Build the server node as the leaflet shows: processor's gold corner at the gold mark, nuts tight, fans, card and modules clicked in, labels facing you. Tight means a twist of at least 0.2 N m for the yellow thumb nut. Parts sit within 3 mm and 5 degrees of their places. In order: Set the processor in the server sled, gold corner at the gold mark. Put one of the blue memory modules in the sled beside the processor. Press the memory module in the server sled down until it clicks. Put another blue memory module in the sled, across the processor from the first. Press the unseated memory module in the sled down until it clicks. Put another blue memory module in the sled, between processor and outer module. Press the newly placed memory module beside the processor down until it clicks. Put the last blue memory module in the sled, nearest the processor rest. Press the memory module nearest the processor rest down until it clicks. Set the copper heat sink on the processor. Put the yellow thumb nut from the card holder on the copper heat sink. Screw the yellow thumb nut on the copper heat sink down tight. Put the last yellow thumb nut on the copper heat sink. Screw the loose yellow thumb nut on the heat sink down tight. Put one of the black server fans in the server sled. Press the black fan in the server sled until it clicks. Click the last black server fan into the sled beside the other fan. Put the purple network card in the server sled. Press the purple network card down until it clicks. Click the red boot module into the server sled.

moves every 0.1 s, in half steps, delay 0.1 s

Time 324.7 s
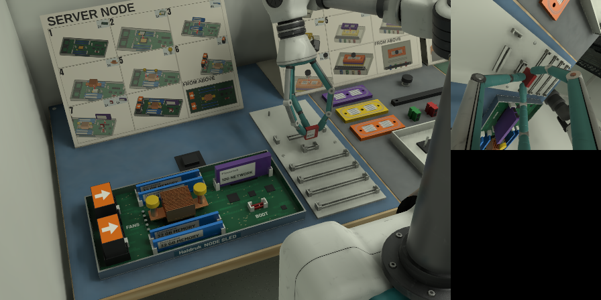C543 R544679457519586453533450420018t500493695i520505698m483503698e598605433

hold
R498498496500500500500
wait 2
R498500496
R498502496498500498500
R498506494496500498500
R498508494494498498500
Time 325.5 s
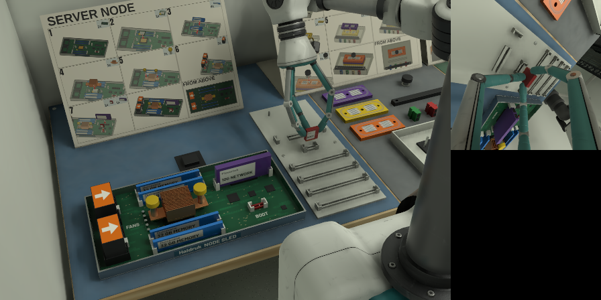C543 R544679456519586453533449421018t500493695i520505698m483503698e598606433

R498510492494498498500
R498512494
R498514494498500498500
R498516496
R500516496
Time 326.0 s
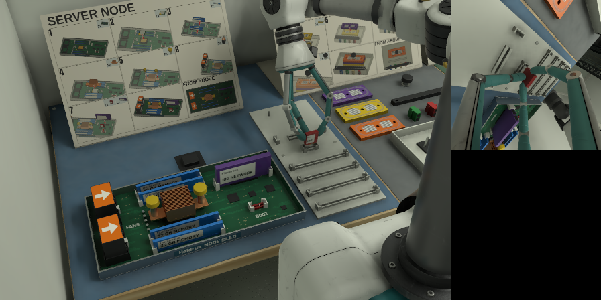C543 R544682456520584450533446423018t500493695i520505698m483503698e596608433

R500514496
R500512496
Rm517497495
hold
hold
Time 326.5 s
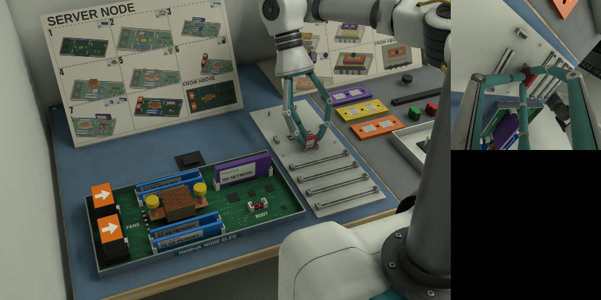C543 R544685455520584450533446423018t500493695i520505698m483503698e596610433

hold
hold
hold
R498500496
hold
hold
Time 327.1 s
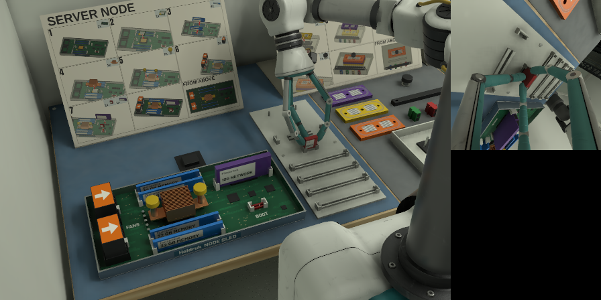C543 R544685455520584450533446423018t500493695i520505698m483503698e596610433

Rt500498501i484497496m514498496
Rt500491502i492501498m506502498
Rt500484504i500506501m497508501
Rt500484504i503508501m493510502
R500498496t500490502i502508501m494510502
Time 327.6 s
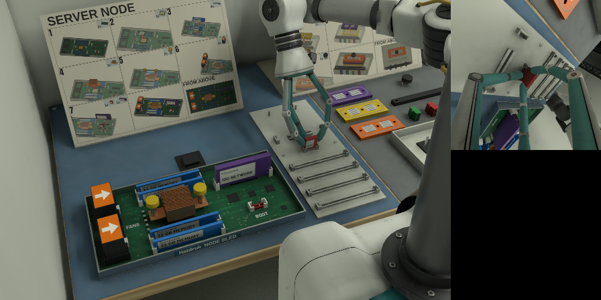C543 R544685455520584450533446423026t500483697i521507699m482505698e596610433

hold
Ri501501500m499501500
Ri500499500
hold
hold
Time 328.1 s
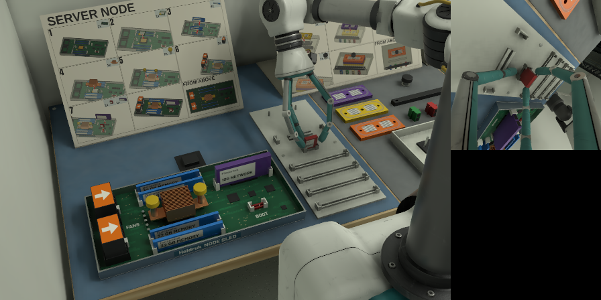C543 R544685455520584450533446423041t500473699i524514700m476514700e596610433

hold
hold
hold
hold
hold
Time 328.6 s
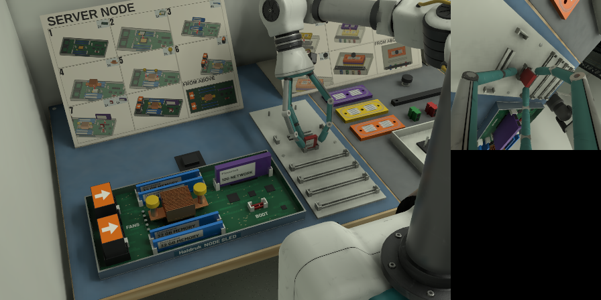C543 R544685455520584450533446423041t500473699i523513700m476514700e596610433

hold
R498486496
R500472496
R500454494508500504500
R503440490520502507500t500502500i498499500m503498500
R507432484543506514500i496498499m504498499
R511434477563508521500t500507498i490494497m510494497
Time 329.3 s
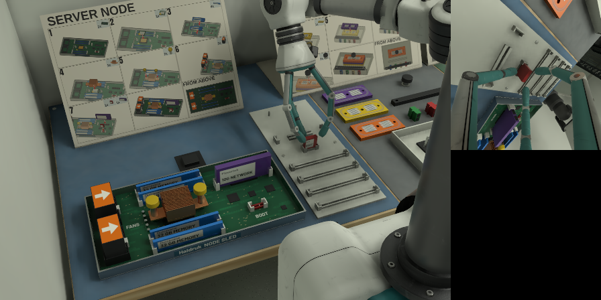C543 R544680455519586453534449421040t500474699i523513700m477513700e599607433

R511444471573510526500t500501500i499499500m501499500
R508458470572510528500t500505499i495497499m506497499
R505486476553506523500t500498502i504502502m497502502
R501508484531504514500t500499501e561494473
R498516492m496502501
